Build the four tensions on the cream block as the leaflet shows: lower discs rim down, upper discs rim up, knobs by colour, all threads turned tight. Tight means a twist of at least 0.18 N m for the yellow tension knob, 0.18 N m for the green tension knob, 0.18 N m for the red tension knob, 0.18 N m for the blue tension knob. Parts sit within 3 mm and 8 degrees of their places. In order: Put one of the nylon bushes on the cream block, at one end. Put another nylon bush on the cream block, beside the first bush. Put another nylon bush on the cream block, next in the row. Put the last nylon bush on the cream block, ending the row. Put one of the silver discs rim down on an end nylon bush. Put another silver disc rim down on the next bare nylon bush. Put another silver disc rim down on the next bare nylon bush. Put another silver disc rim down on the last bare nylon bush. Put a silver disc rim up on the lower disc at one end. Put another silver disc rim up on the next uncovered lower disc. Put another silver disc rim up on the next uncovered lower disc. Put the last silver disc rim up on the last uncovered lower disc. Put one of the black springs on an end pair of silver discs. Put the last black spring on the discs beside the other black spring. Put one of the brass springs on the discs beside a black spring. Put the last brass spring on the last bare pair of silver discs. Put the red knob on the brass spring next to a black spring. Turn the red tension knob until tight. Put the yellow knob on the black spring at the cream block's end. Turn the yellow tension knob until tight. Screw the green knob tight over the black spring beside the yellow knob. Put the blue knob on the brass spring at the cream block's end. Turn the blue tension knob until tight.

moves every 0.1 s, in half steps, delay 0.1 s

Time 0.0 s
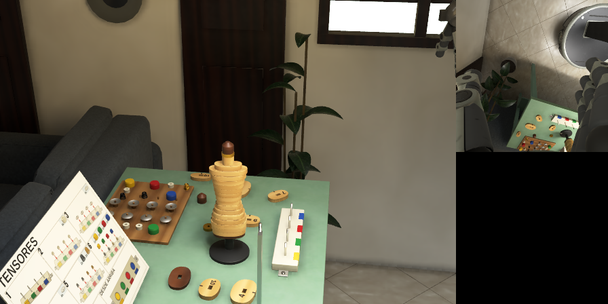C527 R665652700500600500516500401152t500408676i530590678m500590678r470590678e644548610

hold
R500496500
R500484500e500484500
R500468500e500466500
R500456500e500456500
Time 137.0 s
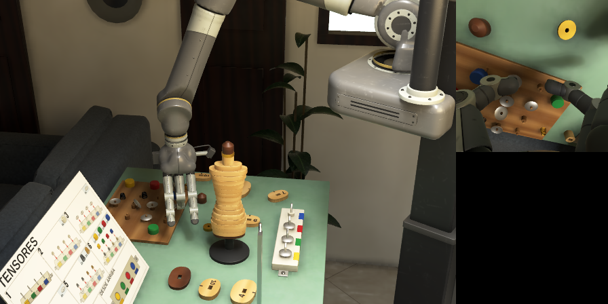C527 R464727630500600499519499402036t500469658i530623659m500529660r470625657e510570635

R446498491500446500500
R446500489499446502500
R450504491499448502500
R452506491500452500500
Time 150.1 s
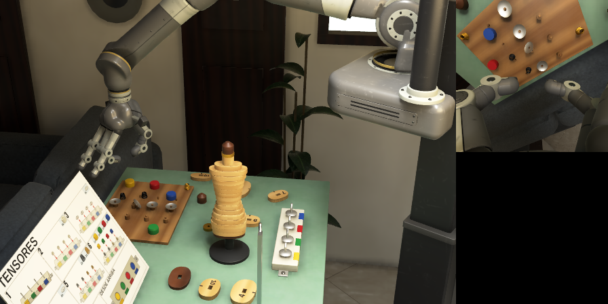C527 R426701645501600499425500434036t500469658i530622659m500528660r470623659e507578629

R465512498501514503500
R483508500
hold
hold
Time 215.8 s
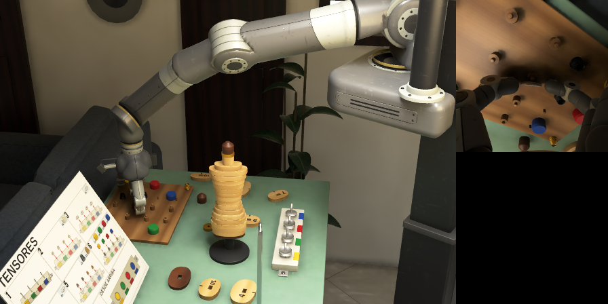C527 R434739643500600499471501596036t500469658i530622660m500529660r470625657e503610605

hold
hold
Rt500505500i500503497m500495500
hold
Rt500505500m500495500
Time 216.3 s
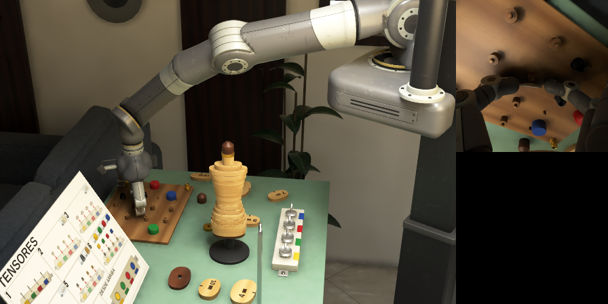C527 R434739643500600499471500596033t500470658i530621660m500527660r470625657e503610605

Rt500503500m500495500
Rt500499499m500498499
Rt500499499i500501499m500497498r500497503
Ri500499501r500495504
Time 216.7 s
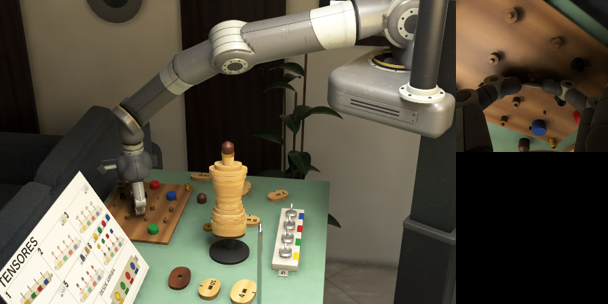C527 R434739643500600499471500596028t500472658i530621661m500524660r470625657e503610605

Rt500502499i500498501m500497499r500494505
Ri500498501r500495504
Ri500498502r500494505
Ri500494505r500494505
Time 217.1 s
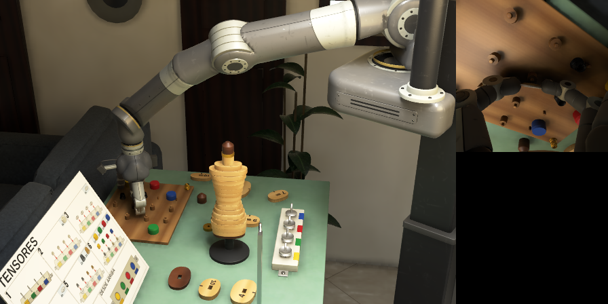C527 R434739643499600500471500596027t500472657i530618662m500523660r470619662e503610605

R501496498i500493505r500495504
R503488499i500497502r500498502
R504478499
R504468501i500498501
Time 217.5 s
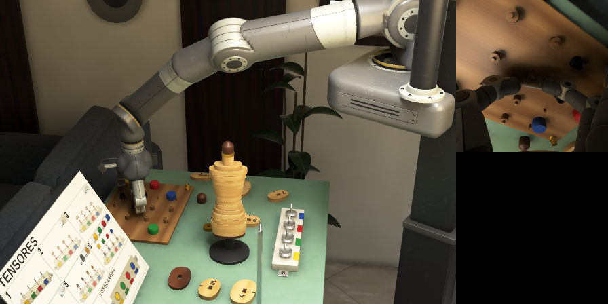C527 R434737643499600500471500596027t500472657i530613666m500523660r470616665e502609604

R513462500
R530458500
R554464498501502498500e498434465
R575478493
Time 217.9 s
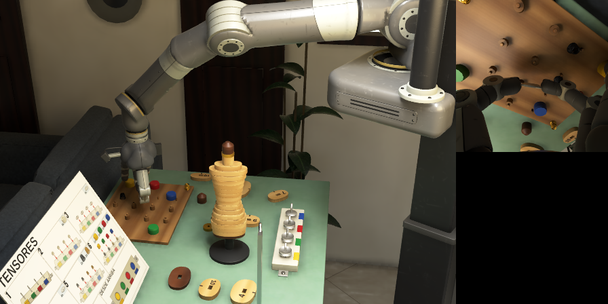C527 R439729643499600500471500596027t500472657i530612667m500523660r470614666e501598600

R587490493501502498500
R589496494498504499500
R591502496
R589506496501502498500
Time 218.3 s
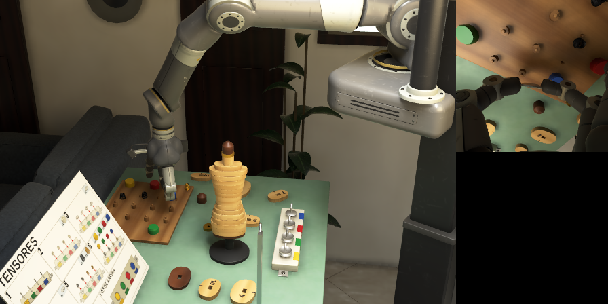C527 R458727642499600499474500596027t500472657i530612667m500523660r470614666e502583596

R589508496501502498500e505464508
R589512496e505470517
R588516498
R588518498
